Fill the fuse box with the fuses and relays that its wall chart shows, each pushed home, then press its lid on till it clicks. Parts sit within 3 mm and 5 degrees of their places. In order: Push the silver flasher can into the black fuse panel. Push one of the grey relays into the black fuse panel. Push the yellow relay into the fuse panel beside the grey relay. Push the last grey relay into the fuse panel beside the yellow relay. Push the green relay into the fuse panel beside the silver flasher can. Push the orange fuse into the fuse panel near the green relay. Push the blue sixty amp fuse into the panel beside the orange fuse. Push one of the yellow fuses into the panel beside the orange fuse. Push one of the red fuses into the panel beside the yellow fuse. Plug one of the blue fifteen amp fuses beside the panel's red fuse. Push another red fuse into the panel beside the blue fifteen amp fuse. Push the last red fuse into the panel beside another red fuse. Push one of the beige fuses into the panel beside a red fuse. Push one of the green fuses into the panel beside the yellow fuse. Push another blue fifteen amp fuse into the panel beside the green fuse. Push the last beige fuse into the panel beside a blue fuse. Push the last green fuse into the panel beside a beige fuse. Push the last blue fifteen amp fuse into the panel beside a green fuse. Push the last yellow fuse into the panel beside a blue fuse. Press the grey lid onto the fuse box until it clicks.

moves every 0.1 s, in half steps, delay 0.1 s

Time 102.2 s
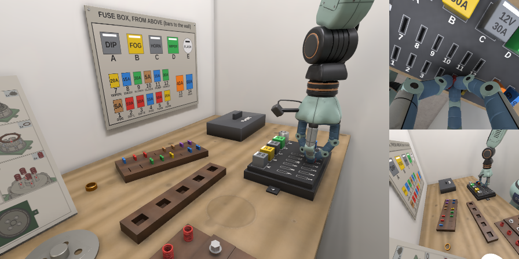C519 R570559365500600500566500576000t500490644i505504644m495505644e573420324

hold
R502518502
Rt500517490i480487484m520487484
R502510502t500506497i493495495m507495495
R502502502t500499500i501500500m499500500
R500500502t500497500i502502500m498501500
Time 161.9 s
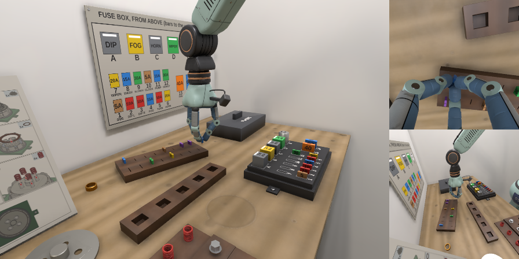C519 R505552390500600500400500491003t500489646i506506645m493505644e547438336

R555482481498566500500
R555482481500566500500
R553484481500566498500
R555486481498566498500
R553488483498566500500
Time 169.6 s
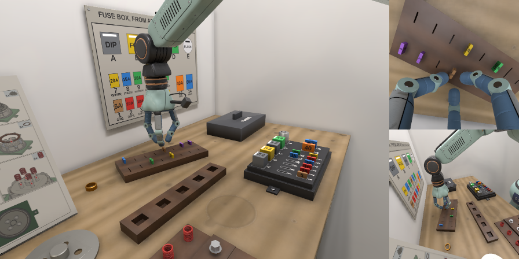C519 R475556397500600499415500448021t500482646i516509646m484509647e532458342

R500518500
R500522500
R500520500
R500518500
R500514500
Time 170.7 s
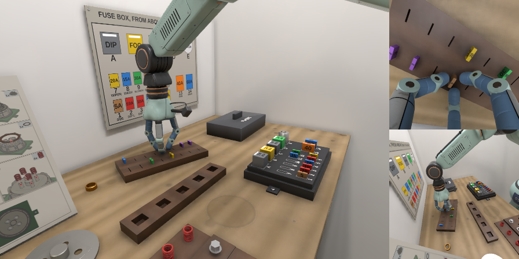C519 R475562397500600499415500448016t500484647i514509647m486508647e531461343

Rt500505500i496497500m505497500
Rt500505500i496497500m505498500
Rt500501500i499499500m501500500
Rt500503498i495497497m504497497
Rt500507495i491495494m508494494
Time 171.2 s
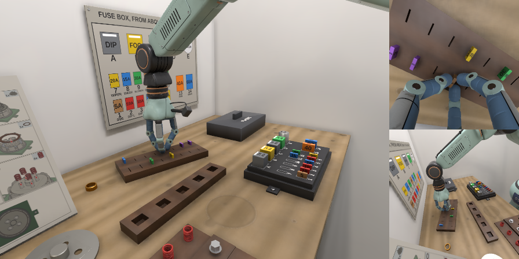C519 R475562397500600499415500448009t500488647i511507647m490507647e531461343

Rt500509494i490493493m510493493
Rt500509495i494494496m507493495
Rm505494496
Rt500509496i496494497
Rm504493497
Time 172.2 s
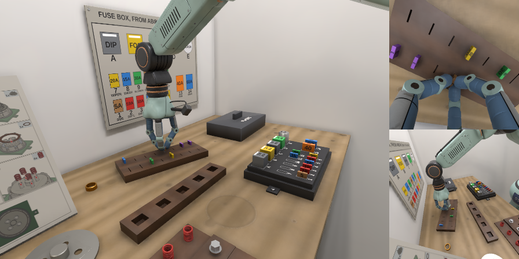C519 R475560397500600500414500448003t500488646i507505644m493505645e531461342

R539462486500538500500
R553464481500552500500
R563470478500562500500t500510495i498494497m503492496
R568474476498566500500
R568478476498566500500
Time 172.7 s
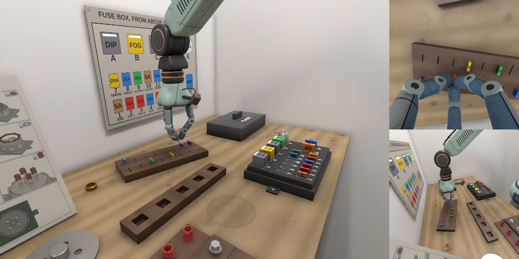C519 R488551392499600500401499489003t500488646i507505645m493504645e539447338

R568480476498566498500m502492497
R568482476498566498500
R568484476500566498500i499494498
R568486476500566500500
R570488476500568500500
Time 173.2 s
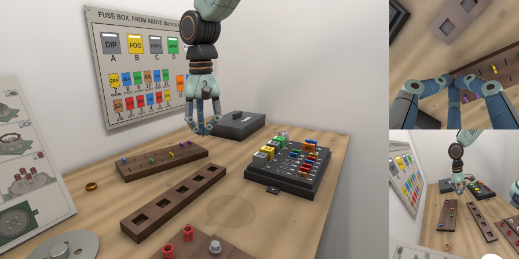C519 R508546385499600500417499555003t500488646i507505645m493504645e552431330

R568490476498566498500
R570490476498566498500
R568492476500566500500
R568496476500566500500
R568498476498568498500
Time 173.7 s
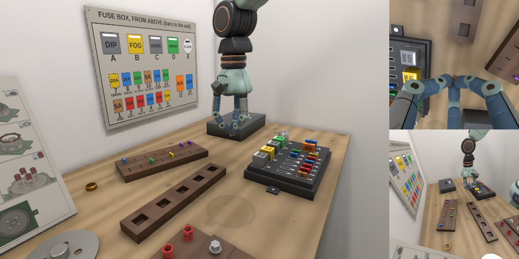C519 R525544379499600500459500591003t500488646i507505645m493504645e560424324

R568498476498566498500
R570502476500566500500t500511494i500493498
R570506476500566500500
R568510474498566498500
R566516476500564498500
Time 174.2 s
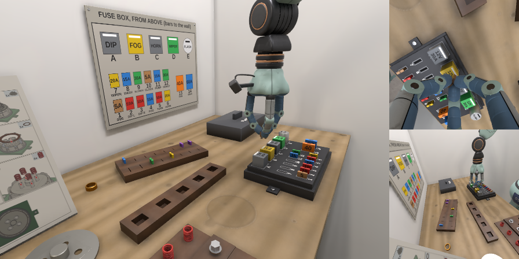C519 R544544372499600500521500598003t500488646i507504645m493504645e568419318

R563524478500562498500
R553534481500552500500
R539540486500540500500
R523538491500522498500
R508530496
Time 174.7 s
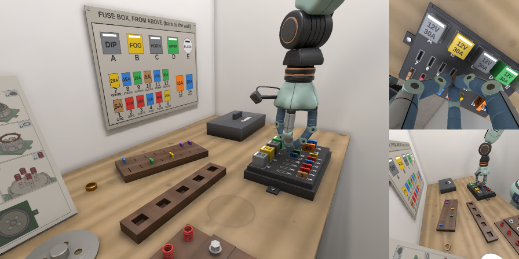C519 R558553367500600500564500577003t500488646i507504645m493504645e571419320

R502516498500500500500
R500506500500500500500
R500500500
hold
R500500500t500516491i496492497m505491496
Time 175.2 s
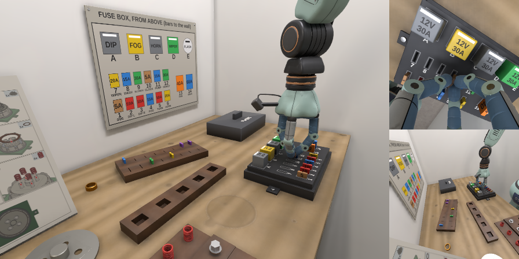C519 R558556367500600500564500576003t500488646i507504645m493504645e570420322

R500504500t500523486i486486489m514485488
R502508500500502500500t500529480i479482481m521481480
R500510500t500529479m521481480
R500510502
R500512500t500527481i481482482
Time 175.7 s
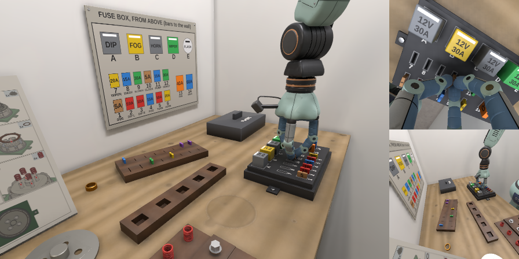C519 R558557367500600500565500576000t500489646i506504644m494504645e570420323

R500518500
R500522500
R500526500
Ri482482483m519480481
Rt500524485i475484478m525484477
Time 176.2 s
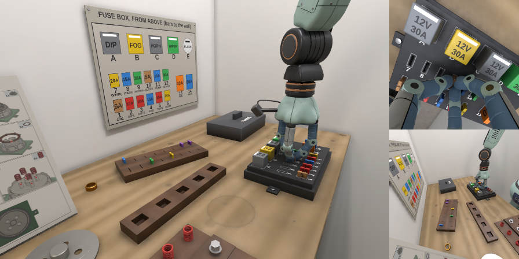C519 R558559367500600500565500576000t500490645i505505644m495505644e569421325

R502518500
hold
Rt500518490i481487485m520487484
R502510502t500506497i493495496m507495496
R502502502t500499500i501500500m499500500
R502500500t500497500i502501500m498501500
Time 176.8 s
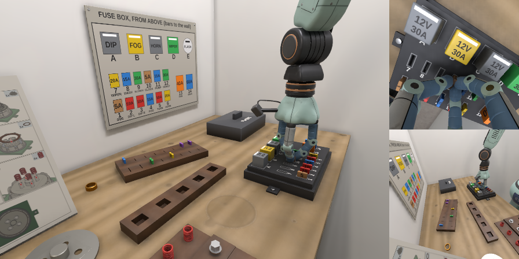C519 R558559367500600500565500576001t500490645i505505644m495505644e569421325

R500500500t500496500i504502500m496502500
R500498500
R500494500m498501500
R500482500t500501500
R496472500500496500500i501501500m499501500
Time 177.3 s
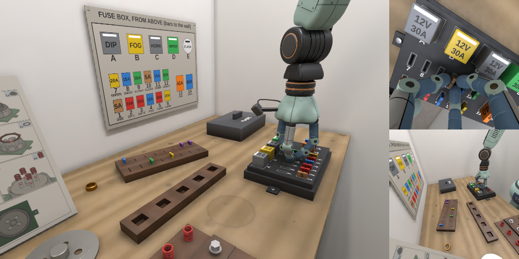C519 R558558367500600500565500576010t500485645i510507644m491507645e569421324

R482464503500482500500t500499501i503501501m496502501
R464460506500468500500t500497501i505501502m495502502
R445466509500452500500i505501502
R433476508498440500500t500498501m497500501
R427484510498434500500t500498500
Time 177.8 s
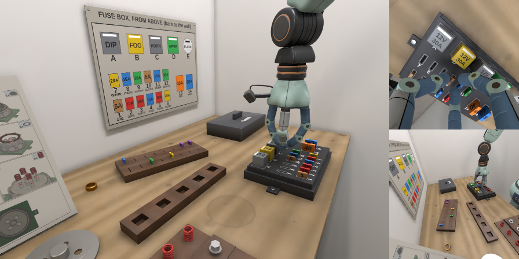C519 R551549368500600500546500589017t500483646i514508646m486509646e570418318

R425488510500434500500t500499500m498500500
R427492508500436502500
R427496508500434502500
R427498510500434502500
R427500510500434500500
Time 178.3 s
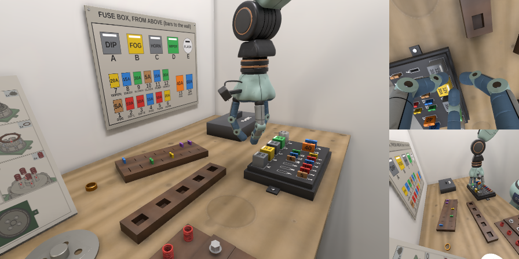C519 R532546371500600500486500599020t500482646i515509646m484509646e563421320

R427500510500434500500
R427502508500434502500
R427504508500436502500
R427504510500434502500
R427506510500434500500
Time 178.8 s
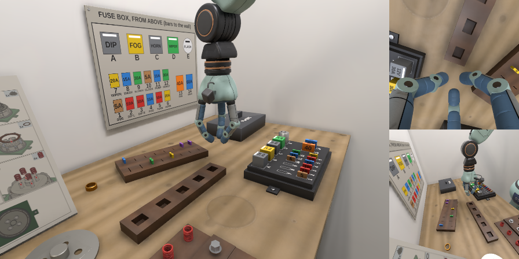C519 R510547373500600500426500568020t500482646i515509646m484509646e552428324

R427506510500434500500
R427508510500434500500
R427510508500436502500
R427510508500434502500
R427512510500434502500
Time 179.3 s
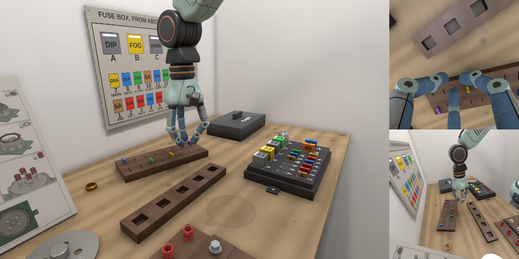C519 R490549376501600499401501512020t500482646i515509646m484509646e541438328

R429514508500436502500
R431516508500438500500
R442516507502446500500
R454518505500458502500
R470520504500472502500
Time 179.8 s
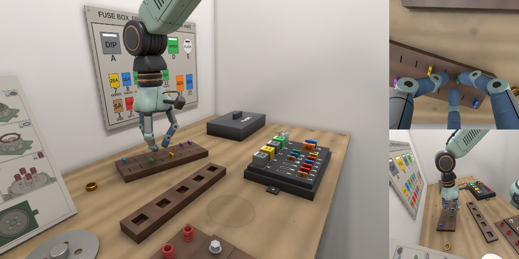C519 R473552378501600499408501461020t500482646i515509646m484509646e533447331

R484520503500484502500
R494512502
R498504500
R500500500502500500500
hold
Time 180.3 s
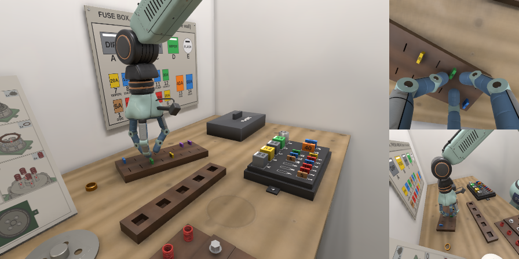C519 R469556378500600499414500448020t500482646i515509646m484509646e529452332

R500500500500500500500
R500502500
R500510500
R500518500
R500520500
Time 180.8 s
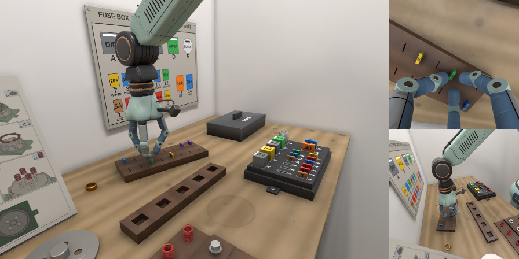C519 R469558378500600499415500448020t500482646i515509646m484509646e529453333

R500522500
R500518500
R500514500
hold
R500502500
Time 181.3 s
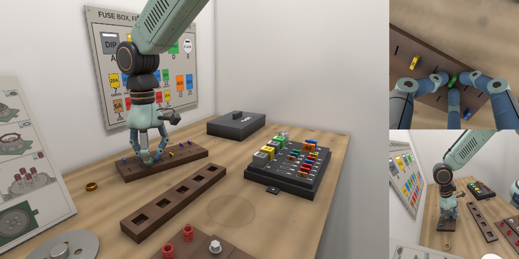C519 R469562378500600499415500448020t500482646i515509646m484509646e528455333

Rt500504500i496498500m504498500
hold
Rt500504500i496498500m504498500
Rt500504500i496497500m504498500
Rt500504500i496497500m504498500
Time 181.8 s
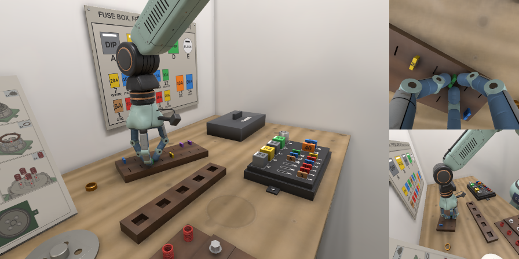C519 R469562378500600499415500448012t500486646i512507647m488507647e528455333

Rt500504500i495497500m504498500
Rt500501500i498499499m502499499
Rt500504497i495497496m505496496
Rt500508496i492494494m509494494
Rt500509495i492493494m508494494
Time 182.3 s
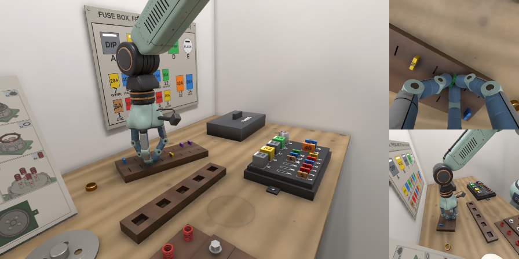C519 R469562379500600499415500448004t500488646i507505645m493505645e528455333

Ri492494495m508494496
Rm507495496
hold
hold
R502486500
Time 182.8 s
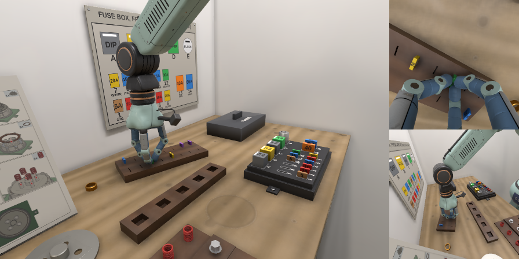C519 R469562379500600499415500448003t500488646i506505645m493505645e528455334

R504470498500504500500
R520460495500518500500
R538458494500536500500
R553460491500550500500
R563468488498560500500
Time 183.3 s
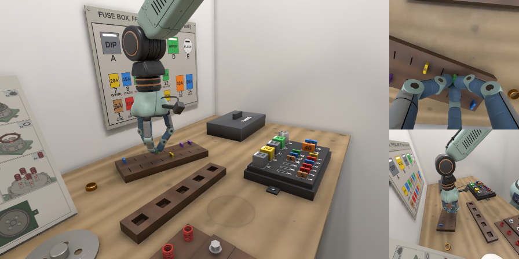C519 R475553378500600500406500465003t500488646i506505645m493505645e532448331

R569474488498564500500
R571480488500566498500
R571484488500568498500
R571486488498566498500
R571488488498566500500
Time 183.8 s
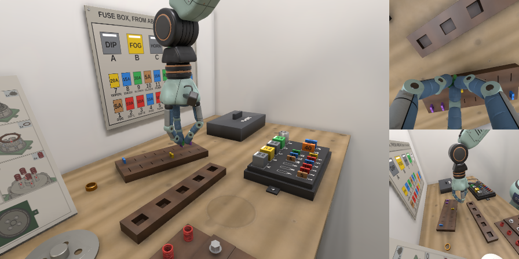C519 R493547374500600500403500525003t500488646i506505645m493505645e544434327

R571490488500566500500
R571492486500566498500
R569494486498566498500
R569496488498566498500
R571498488500566498500
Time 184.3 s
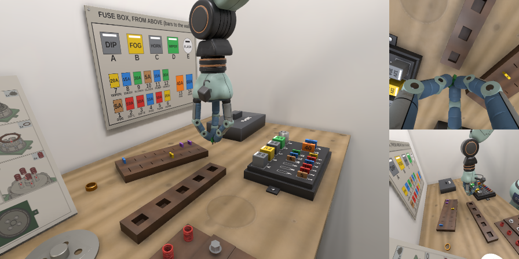C519 R514545370500600499441500581003t500488646i506505645m493505645e556424321

R571498488500566500500
R571500486500566500500
R571502486500566498500
R571504488500566498500t500508496m507494495
R569508488500566500500
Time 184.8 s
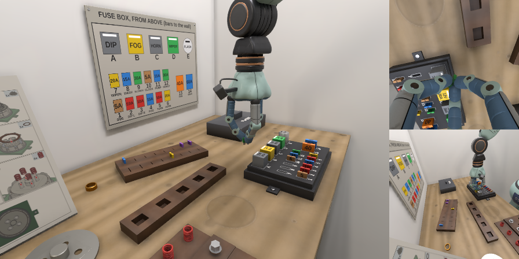C519 R532545367500600500493500600003t500488646i506505645m494505645e564420317

R571512488500566500500
R569516488498564498500
R565520488498562498500
R555526489500552498500
R545532491500542500500
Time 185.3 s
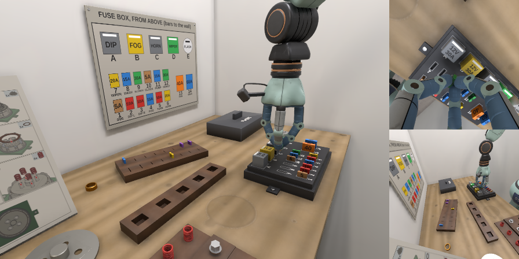C519 R551550364500600499555501584002t500488646i506505645m494505645e570417316

R528532496500526500500
R512526499500510498500
R502516498
hold
R500500500502500500500
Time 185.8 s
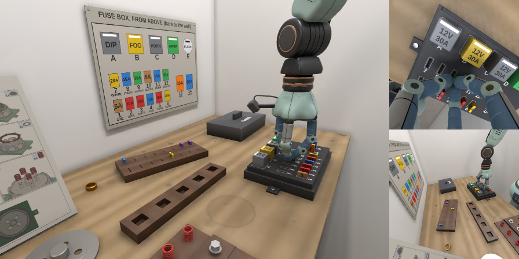C519 R555556363500600499564500577002t500488646i506505645m494505645e569419320

hold
hold
R500504500t500511495i490492493m509492494
R500508500t500518490i481487485m518487486
R500510500498502500500t500524484i474483476m525483477
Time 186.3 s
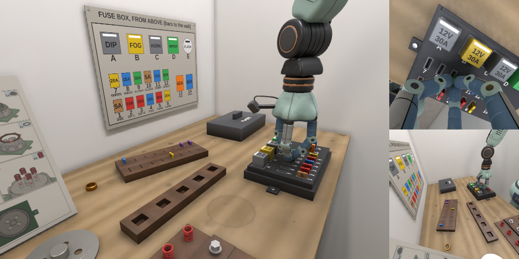C519 R555556363500600500564500577002t500489646i506505645m494505645e569419320

R500510500t500524484i474483476m526484477
R500514500500500500500t500525484i474483477
R500518500
R502522500t500524485i474483477
R502526502
